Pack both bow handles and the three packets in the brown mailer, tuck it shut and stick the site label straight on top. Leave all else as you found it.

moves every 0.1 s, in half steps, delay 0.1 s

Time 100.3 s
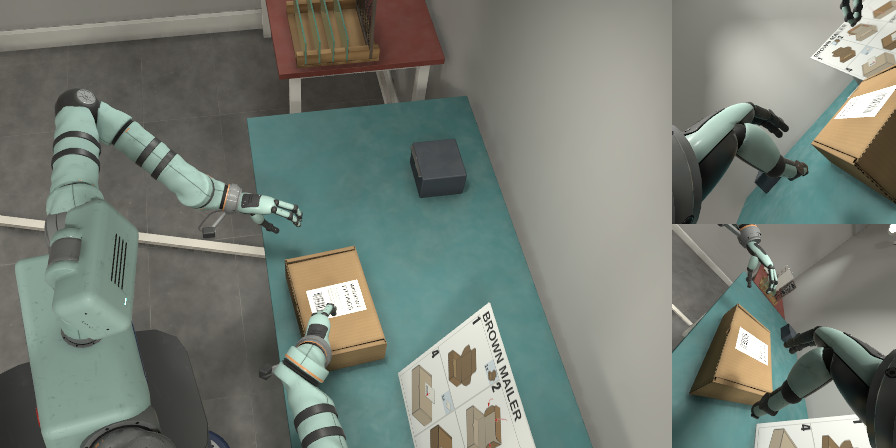C555 R507841426521595525516472595081t513490603i518589604m503590605e511799321 L486852499563577493423563509050t513492605i518430605m504429605e381798530

hold
hold
L496496496
hold
hold
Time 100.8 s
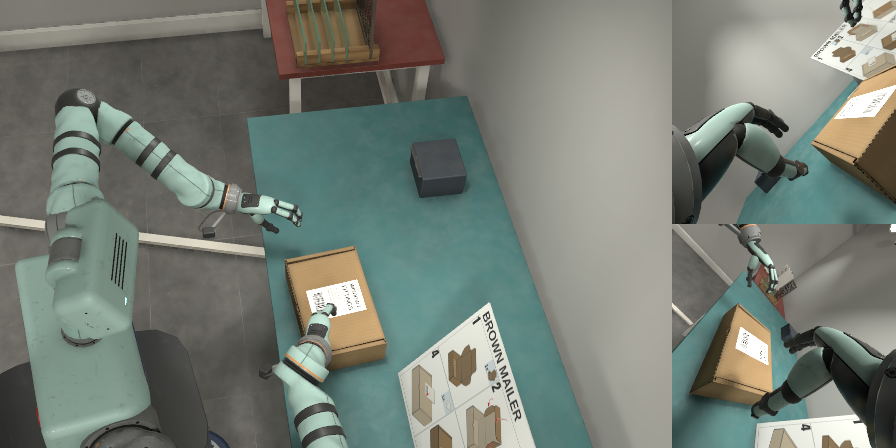C555 R507841426521595524516472595081t513490603i518589604m503590605e511799321 L486852499563577493423563509050t513492605i518430605m504429605e381798530

hold
L499496499
hold
hold
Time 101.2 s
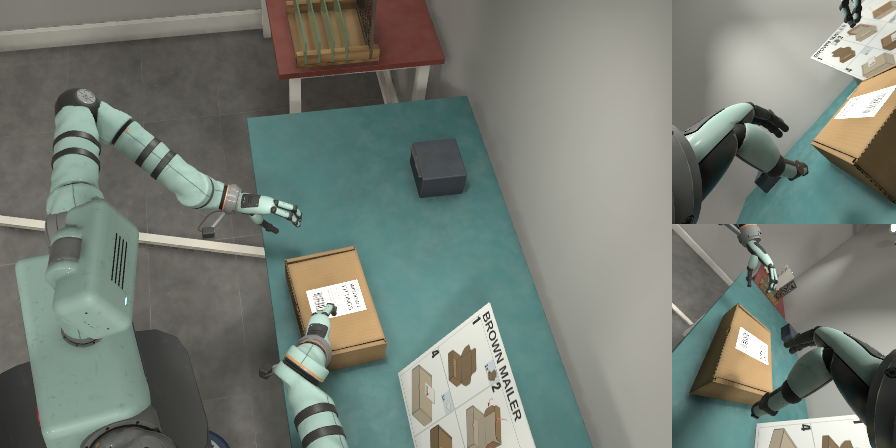C555 R507841426521595524516472595081t513490603i518589604m503590605e511799321 L486852499563577493423563509050t513492605i518430605m504429605e381798530

hold
hold
hold
hold
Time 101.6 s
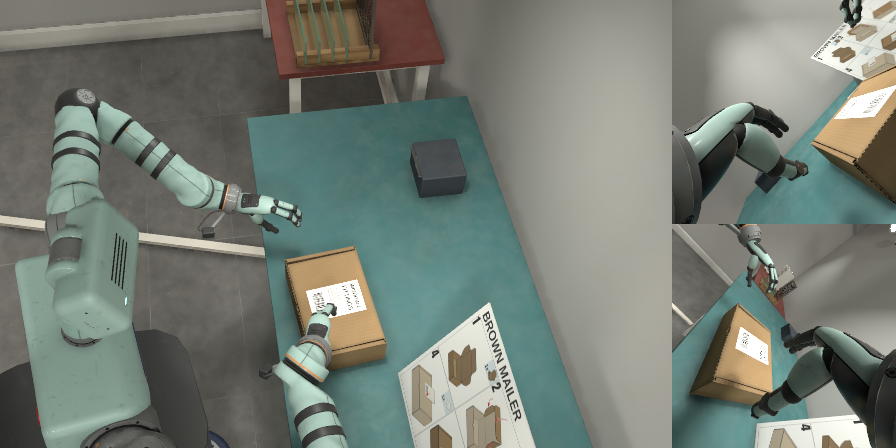C555 R507841426521595524516472595081t513490603i518589604m503590605e511799321 L486852499563577493423563509050t513492605i518430605m504429605e381798530

done
